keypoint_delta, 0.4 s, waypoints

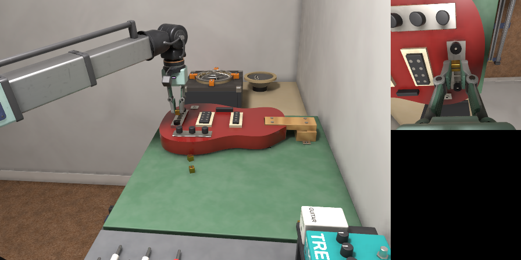R -79 419 1031, 0 100 -1, -99 0 15, 14. Base. Camera 526, -2 44 90, 100 5 0

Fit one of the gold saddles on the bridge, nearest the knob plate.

R500511501485499503513499499
